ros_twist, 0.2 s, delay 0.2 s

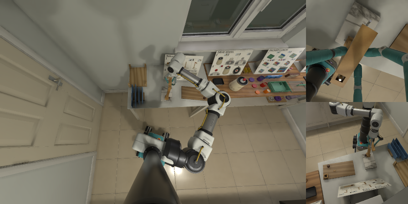R 594 28 293, 0 1 -100, 23 -97 -1, 29, tips 0 -26 199, 16 10 198, -15 10 198. Base. Camera 46 14 1132, 34 12 -93, 33 -94 0

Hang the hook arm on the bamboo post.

twist: {linear: {x: -0.002, y: -0.001, z: -0.002}, angular: {x: 0.00, y: 0.00, z: 0.00}}
gripper: {position: 0.014}
thumb: {thumb_x: 0.000, thumb_y: 0.000, thumb_z: 0.000}
index: {index_x: 0.000, index_y: 0.000, index_z: 0.000}
middle: {middle_x: 0.000, middle_y: 0.000, middle_z: 0.000}
cmd_vel: {linear: {x: 0.000, y: 0.000}, angular: {z: 0.00}}
